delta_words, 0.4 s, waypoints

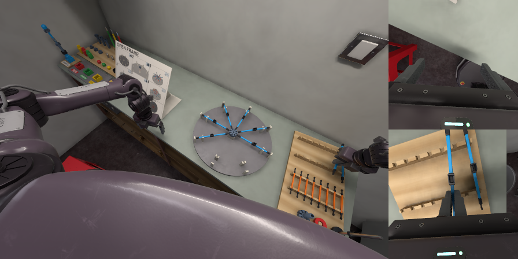R 642 642 204, 16 97 20, 78 1 -63, 5. L -221 655 388, 0 100 0, 96 0 -26, 110. Base. Camera 1484, 0 86 51, 100 0 0

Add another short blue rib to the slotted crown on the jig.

R left 113 up 6 away 25 cw 36 close 5 L down 1 away 1 tipaway 0 B500500500
